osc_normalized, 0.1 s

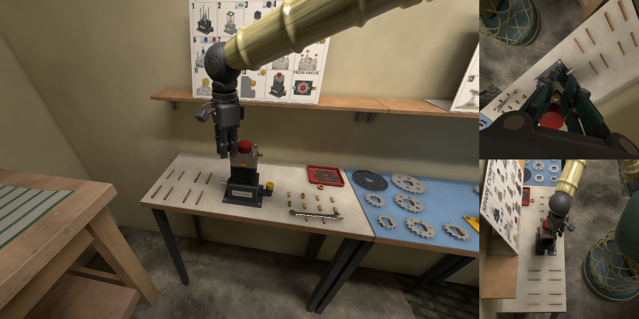R 605 51 221, 1 1 -100, 90 44 1, 19. Camera 138 2 509, 82 2 -57, 2 -100 0

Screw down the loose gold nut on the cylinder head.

[-0.023, -0.020, -0.001, 0.000, -0.007, 0.304, 0.65]
